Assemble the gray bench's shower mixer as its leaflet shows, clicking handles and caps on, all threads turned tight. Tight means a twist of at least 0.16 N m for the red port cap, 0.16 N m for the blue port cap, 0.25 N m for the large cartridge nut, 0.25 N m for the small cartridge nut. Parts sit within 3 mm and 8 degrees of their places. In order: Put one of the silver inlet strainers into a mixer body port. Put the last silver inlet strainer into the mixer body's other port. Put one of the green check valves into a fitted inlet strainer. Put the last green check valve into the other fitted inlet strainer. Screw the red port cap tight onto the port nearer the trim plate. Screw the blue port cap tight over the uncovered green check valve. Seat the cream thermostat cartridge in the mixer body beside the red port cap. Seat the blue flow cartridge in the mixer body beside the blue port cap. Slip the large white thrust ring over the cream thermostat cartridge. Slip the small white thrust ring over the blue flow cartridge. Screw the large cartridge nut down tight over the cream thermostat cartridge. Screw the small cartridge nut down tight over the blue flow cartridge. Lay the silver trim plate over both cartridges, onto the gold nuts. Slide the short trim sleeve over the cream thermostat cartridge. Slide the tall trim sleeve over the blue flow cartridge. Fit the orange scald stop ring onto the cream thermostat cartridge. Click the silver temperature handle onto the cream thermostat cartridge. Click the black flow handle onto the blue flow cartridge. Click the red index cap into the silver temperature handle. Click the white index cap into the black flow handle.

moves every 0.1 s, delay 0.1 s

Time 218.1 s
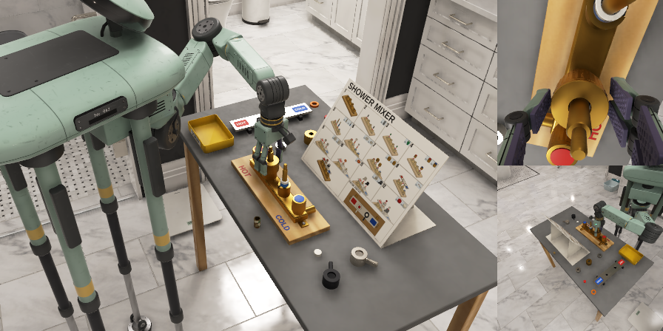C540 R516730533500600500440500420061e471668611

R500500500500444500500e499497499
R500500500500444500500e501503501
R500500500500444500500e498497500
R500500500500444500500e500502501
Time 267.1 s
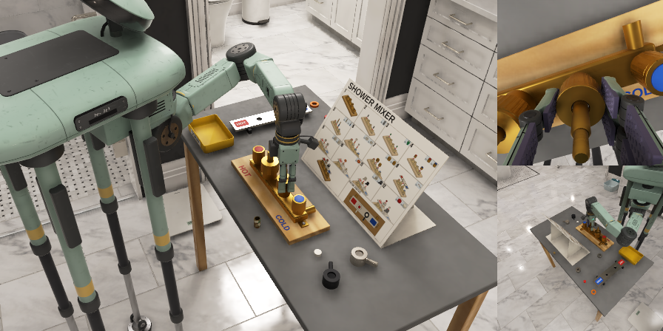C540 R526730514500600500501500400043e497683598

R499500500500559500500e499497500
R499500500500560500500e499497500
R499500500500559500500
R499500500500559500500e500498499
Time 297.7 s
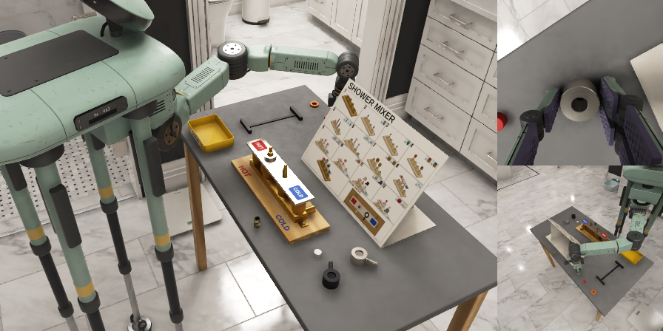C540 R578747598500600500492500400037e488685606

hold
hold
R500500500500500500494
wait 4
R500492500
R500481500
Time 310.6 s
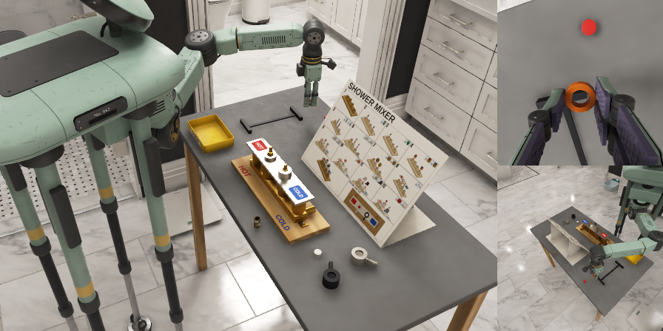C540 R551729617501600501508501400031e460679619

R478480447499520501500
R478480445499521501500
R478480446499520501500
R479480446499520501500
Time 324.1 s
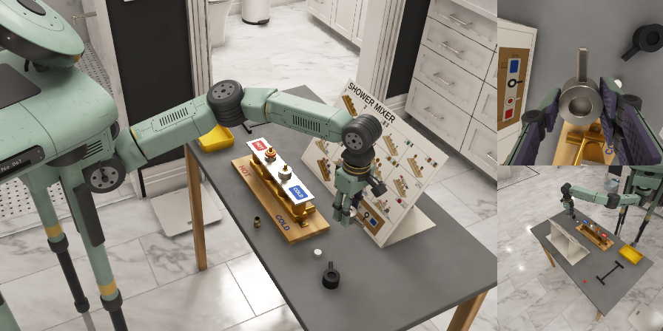C540 R561718474501600500420501439040e486670523

R465482546500538501500
R465483546500538501500
R465483547500539501500
R465483547501539502500
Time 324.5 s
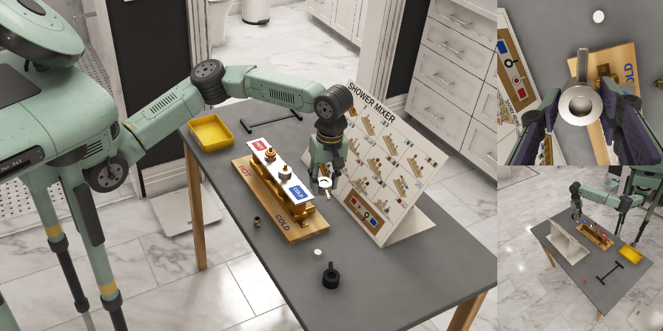C540 R546710494501600500400501495040e471666547

R465483546501539502500
R465483545500538501500
R465483546500538501500
R466483546500538501500e462500527
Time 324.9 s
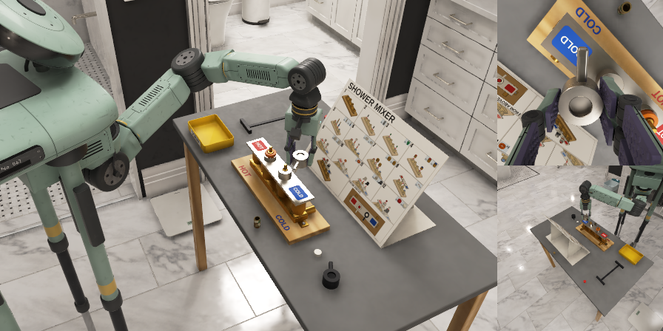C540 R531703513501600500412501548040e456667561

R468486542500535501500e462496522
R472492537500531501500e466500519
R479506528500524501500e474505515
R487519519500516501500e478502511
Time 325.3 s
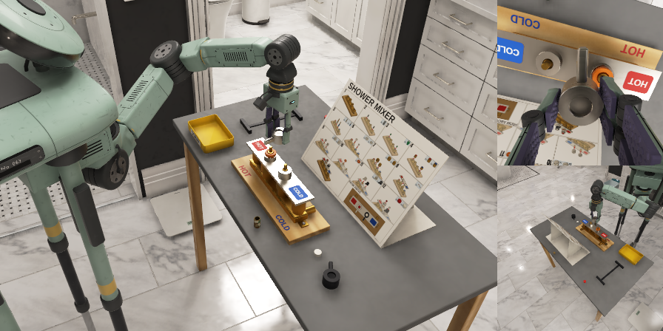C540 R520698528501600500440500580040e444667568

R493525510501508501500e485502507
R497520504e492504505
R499512500
hold
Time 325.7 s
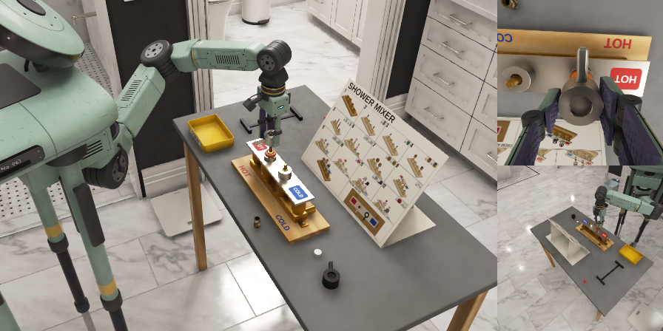C540 R516707533500600501453499588040e438669572

hold
hold
R500501500
R500504500
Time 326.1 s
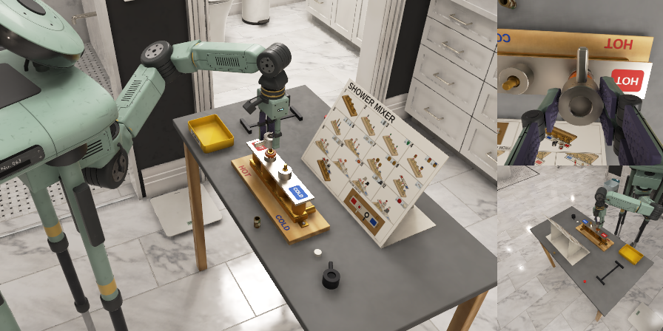C540 R516707533500600501452499588040e438669572

R500506500
R500506500
R500505500
R500505500
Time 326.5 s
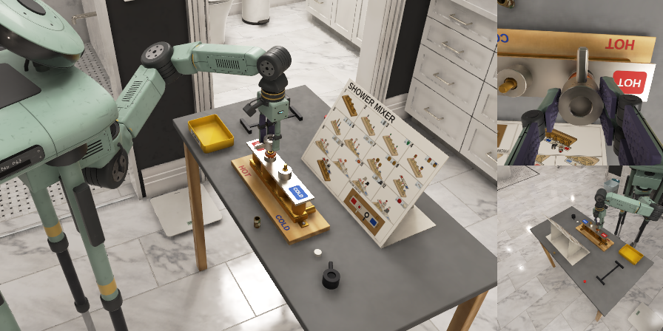C540 R516710533500600501452499588040e438670572

R500506500
R500507500
R500506500
R500506500
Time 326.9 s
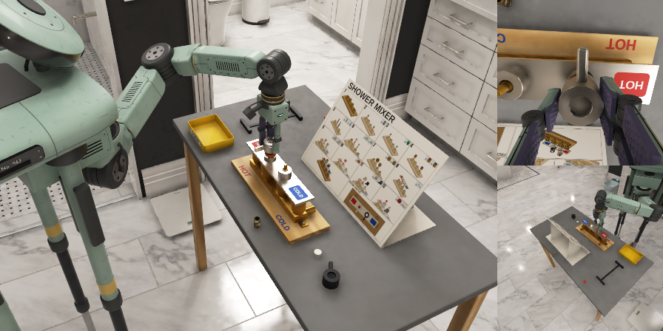C540 R516712533500600501452499588040e438671573

R500506500
hold
hold
R500499500
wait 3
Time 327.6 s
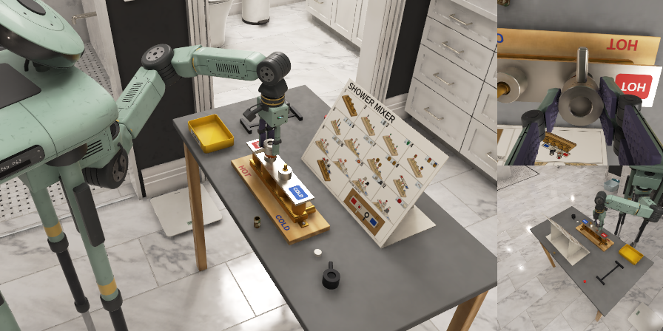C540 R516713533500600501452499588040e438672573

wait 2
R500502500
R500504500
R500506500
R500508500
R500509500
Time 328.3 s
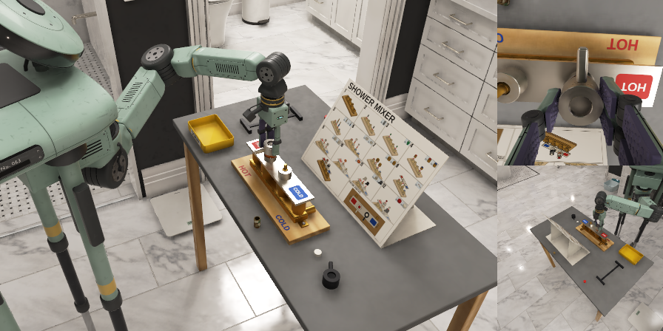C540 R516714533500600501452500588040e438672573

hold
hold
R500503500
R500498500
hold
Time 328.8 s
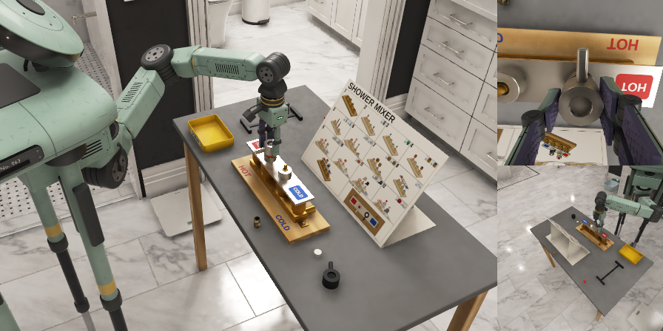C540 R516714533500600500452500588040e438672573

R500497499500500500500
hold
hold
R500500500
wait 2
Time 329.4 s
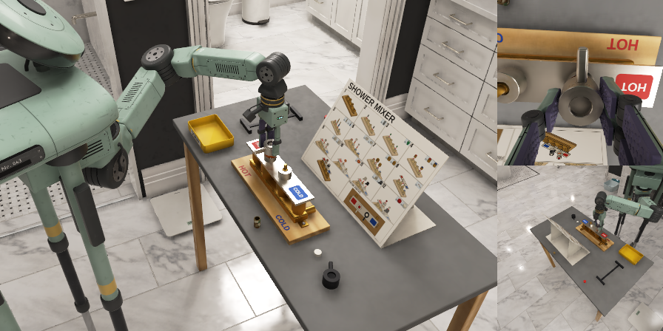C540 R516714533500600500452500588040e438672573

hold
R500500500500500500511
hold
hold
hold
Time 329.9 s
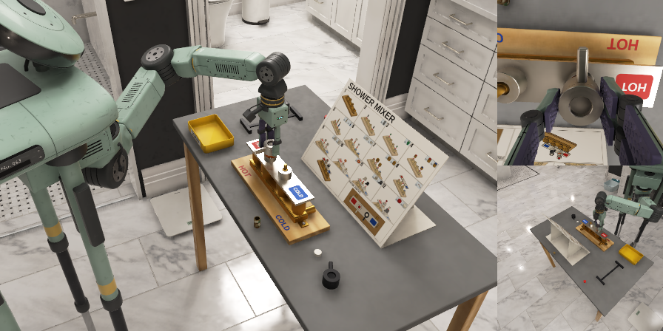C540 R516714533500600500452500588044e438672573

hold
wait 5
R499498499
hold
hold
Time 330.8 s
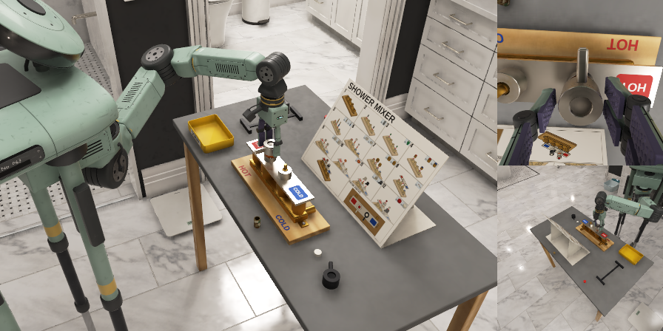C540 R516713533500600500452500588051e438672573

hold
R501492500
R501482499
R502468496500499500500
R503462492500498500500
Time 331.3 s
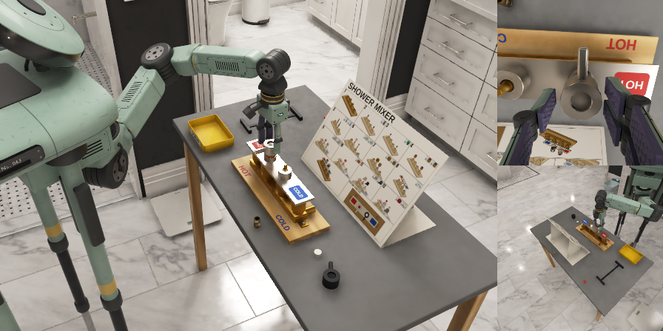C540 R516709533500600500452500588051e438669572

R507469480500494500500
R512484468500491500503
R518502457500487500500
R521512450500485500505
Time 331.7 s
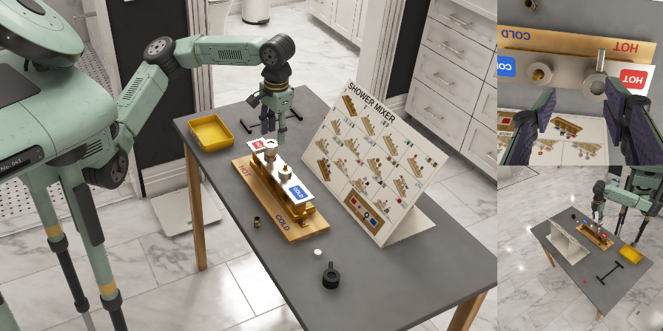C540 R519698526500600500446500584051e443663567

R521517447500484500500
R521517446500484500506
R521518445499484500500
R522518445499484499500
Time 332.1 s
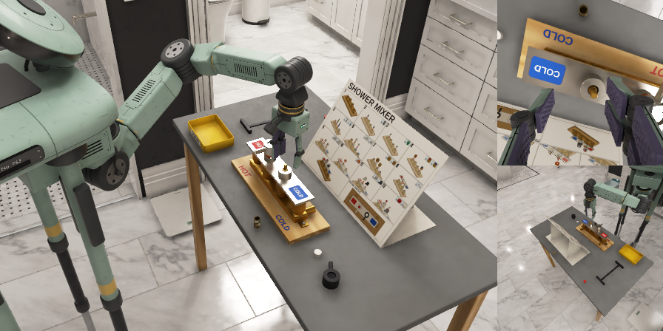C540 R527704505499600501429499570057e457661557

R522518446499484499500e535507469
R521517446500484499504e537515467
R521518447500484500500e534514464
R522518446499484499500
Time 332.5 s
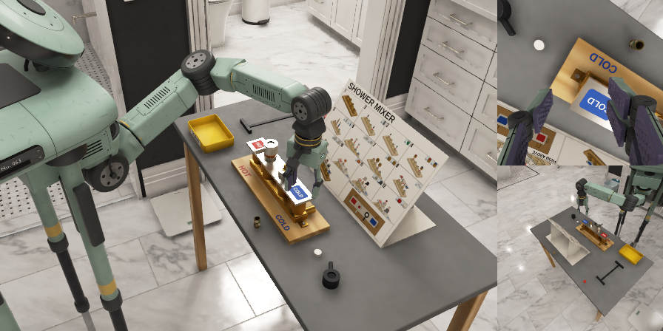C540 R537712480499600501413499550061e476665540

R522518446499484499500
R521518447500484499503
R521519448500484499500
R520522450500485499500
